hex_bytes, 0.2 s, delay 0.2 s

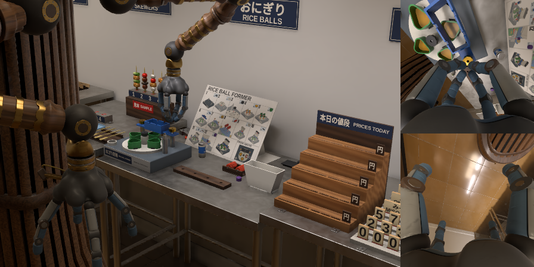R -261 643 1114, 0 100 0, 92 0 39, 195, tips 0 -110 179, 109 0 179, 0 109 179, -109 0 179. L -115 689 2212, -4 100 -6, 39 7 92, 14, tips 0 17 179, 17 0 179, 0 -17 178, -17 0 179. Base. Camera 883, 0 33 95, 100 -1 0

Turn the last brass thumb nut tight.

8008008008008008000008008008008008008008008008008008008007FB80281D7C87E3569ED3800800800800800800800800800800800800800800800
